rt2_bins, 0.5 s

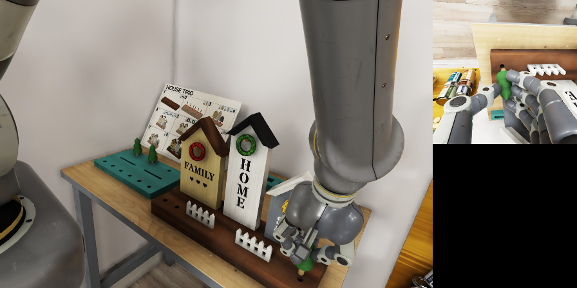R 513 -213 126, 34 15 -93, -10 99 13, 16, tips 0 -19 175, 30 11 176, 0 20 178, -30 11 176. Base. Camera 76 -340 492, 69 62 -38, 69 -72 8

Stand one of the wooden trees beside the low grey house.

0 128 128 125 126 125 128 253 128 128 128 128 128 128 128 128 128 128 128 128 128 128 128
